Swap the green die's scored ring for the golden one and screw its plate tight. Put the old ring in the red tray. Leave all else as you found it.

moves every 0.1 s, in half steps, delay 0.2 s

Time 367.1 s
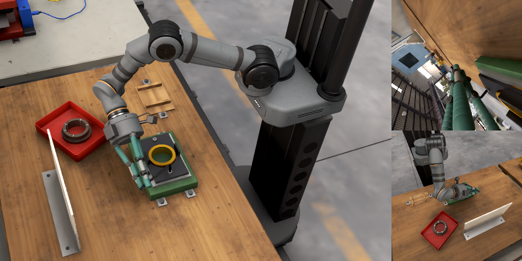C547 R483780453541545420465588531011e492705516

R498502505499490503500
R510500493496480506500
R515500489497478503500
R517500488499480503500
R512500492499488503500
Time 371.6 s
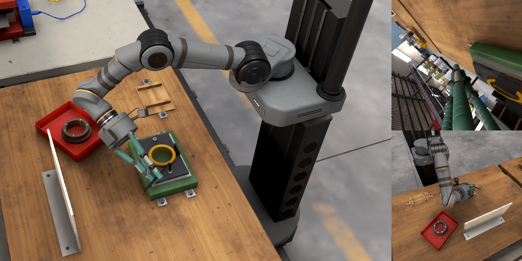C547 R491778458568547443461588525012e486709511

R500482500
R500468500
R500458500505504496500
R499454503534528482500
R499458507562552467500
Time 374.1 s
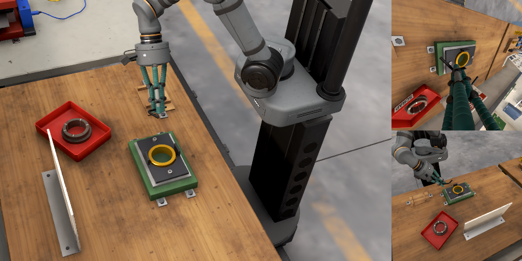C547 R489765515511584447588467466012e525669536

R499506564510574478500
R498510563507574477500e523498516
R497518561503574479500
R500526557502574481500
R498530558499576483500
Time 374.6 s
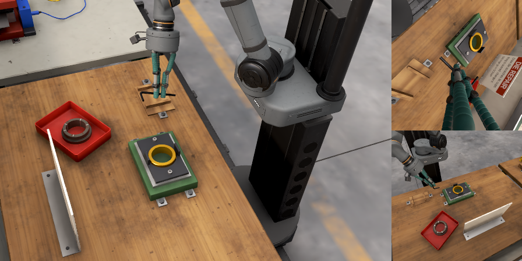C547 R488767532495588453537458417012e532667541

R498532558496578482500
R498532558494576483500
R498530558493576485500
R500530557490576487500
R500532557488574488500
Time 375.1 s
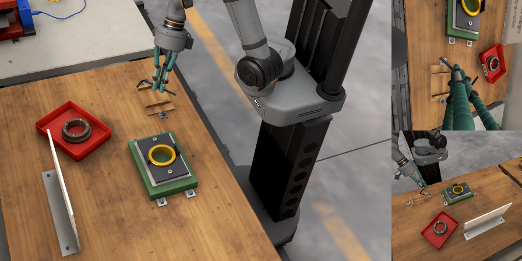C547 R487775548479589460468455417012e534668549

R499534551486570489500
R499536542487560491500e502518530
R501540526491536495500
R501540513
R499532503
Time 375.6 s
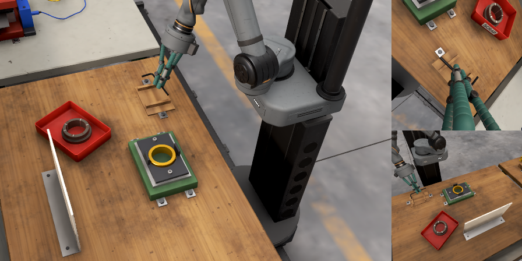C547 R487784562465588468421454461012e534671558

R498522501
R500510500
hold
R500500500
hold
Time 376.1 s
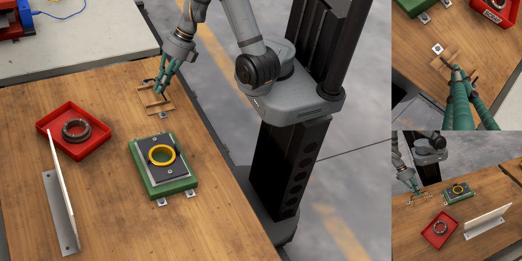C547 R487791564463588469419453465012e532676563

hold
R500506500
R500514500503502501500
R500520500
R500524500503502501500
R500520500
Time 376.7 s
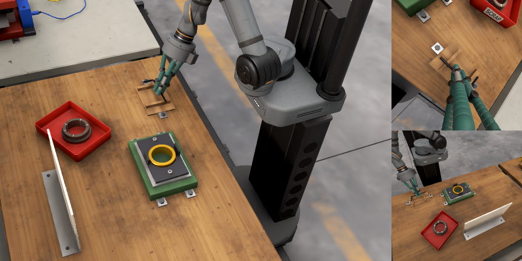C547 R487793564463588470419453465012e532677563

R500512500502500499512
R500504500
R500504500500500500500
hold
hold
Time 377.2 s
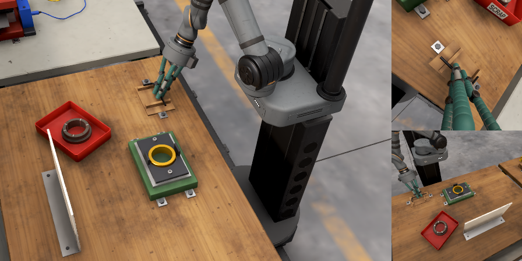C547 R487796564462588471418454465023e531679564

R497502499
hold
hold
R501498502
R503490503
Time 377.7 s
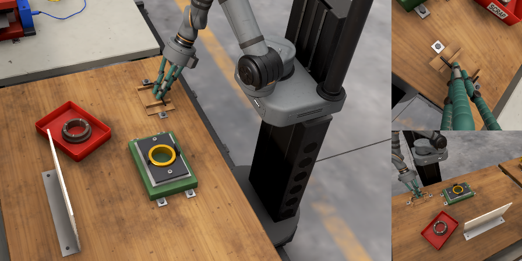C547 R487796564463588471418454465023e531679564

R508474507
R510460508500500500540
R506446504500500500540
R499436498500500500540
R493430494500500500540
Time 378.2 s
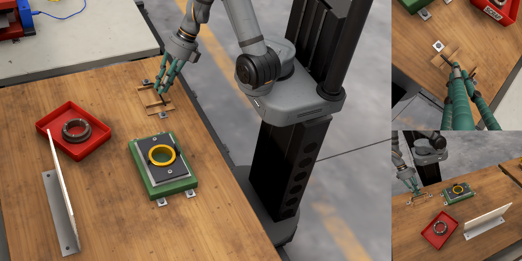C547 R489790565462588471418454465026e533675563

R490428493500498500540
R490444493498498501540
R493464494497500499536
R497482497
hold
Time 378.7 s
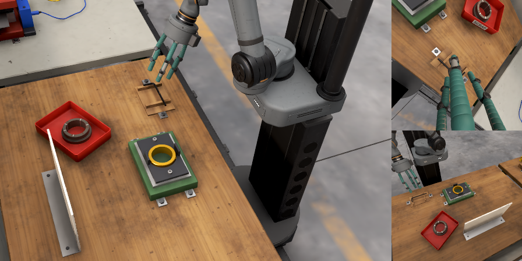C547 R487773564462588471419454465068e538665553

hold
hold
hold
hold
hold
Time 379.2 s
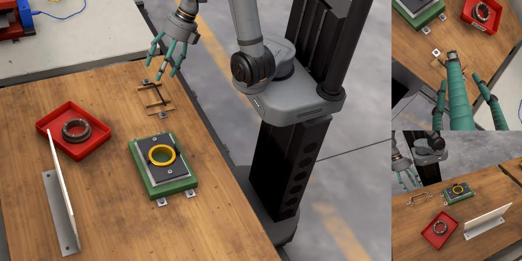C547 R487772564463588471418454465090e538665552

hold
hold
hold
hold
hold
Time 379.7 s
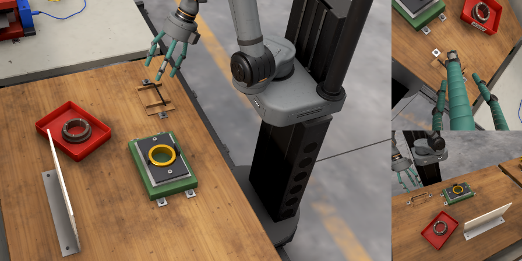C547 R487772564463588471418454465090e538665552

done
